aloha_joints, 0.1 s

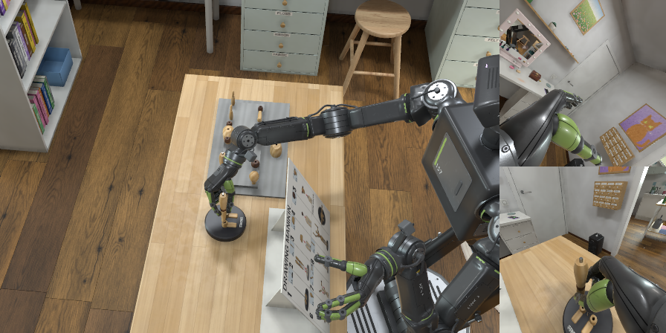R joints 57 20 -31 49 71 -58 2, 683 -148 115, -7 57 -82, 98 17 3, 5, tips 15 33 124, 15 61 125, 7 45 63, -10 43 56, -22 42 51. L joints 44 26 -9 127 -14 -83 113, 555 305 486, 98 -22 2, -22 -97 -9, 96, tips 15 12 123, 21 -106 124, 4 -106 125, -13 -107 122, -28 -104 102. Torso joints 474. Base. Camera 839 824 1599, -14 -60 -79, -98 20 3
[0.765, 0.448, -0.165, 2.221, -0.237, -1.451, 1.970, 1.00, 0.015, 0.012, 0.123, 0.021, -0.106, 0.124, 0.004, -0.106, 0.125, -0.013, -0.107, 0.122, -0.028, -0.104, 0.102, 0.993, 0.354, -0.546, 0.856, 1.244, -1.018, 0.034, 0.05, 0.015, 0.033, 0.124, 0.015, 0.061, 0.125, 0.007, 0.045, 0.063, -0.010, 0.043, 0.056, -0.022, 0.042, 0.051, 0.474, 0.000, 0.000, 0.000]

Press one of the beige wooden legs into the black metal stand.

[0.765, 0.448, -0.165, 2.221, -0.238, -1.451, 1.970, 1.00, 0.015, 0.012, 0.123, 0.021, -0.106, 0.124, 0.004, -0.106, 0.125, -0.013, -0.107, 0.122, -0.028, -0.104, 0.102, 0.993, 0.355, -0.547, 0.856, 1.243, -1.018, 0.035, 0.00, 0.016, 0.041, 0.122, 0.016, 0.053, 0.123, 0.007, 0.045, 0.063, -0.010, 0.044, 0.056, -0.022, 0.042, 0.051, 0.474, 0.000, 0.000, 0.000]
